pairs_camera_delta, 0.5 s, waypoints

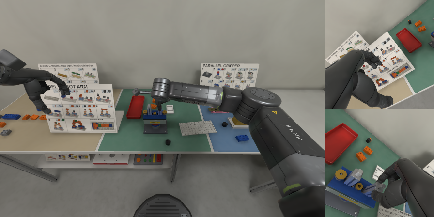R -15 -8 637, 1 70 72, 3 -72 70, 6, tips 17 32 124, 17 60 125, 7 45 63, -10 43 56, -22 42 51. L -357 -27 387, 0 71 71, 0 71 -71, 76, tips 15 -1 124, 24 -92 125, 6 -92 125, -10 -40 66, -22 -39 59. Base. Head 0 45. Camera 1470, 0 -71 -71

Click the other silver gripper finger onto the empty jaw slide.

R: position x=+1 y=+1 z=+1 rotation rx=-0.5 ry=+0.2 rz=-0.2 grip=-6 thumb thumb_x=+4 thumb_y=+29 thumb_z=-12 index index_x=+4 index_y=-27 index_z=-13 middle middle_x=+0 middle_y=+0 middle_z=+0 ring ring_x=+0 ring_y=+0 ring_z=+0 little little_x=+0 little_y=+0 little_z=+0 | L: position x=+0 y=+0 z=+1 rotation rx=-0.1 ry=+0.0 rz=+0.0 grip=+1 thumb thumb_x=+0 thumb_y=+1 thumb_z=+0 index index_x=+0 index_y=-1 index_z=+0 middle middle_x=+0 middle_y=+0 middle_z=+0 ring ring_x=+0 ring_y=+0 ring_z=-1 little little_x=+0 little_y=+0 little_z=+0 | base forward=+0 left=+0 turn_left=+0.0 | head pan=-0.1 tilt=+0.0
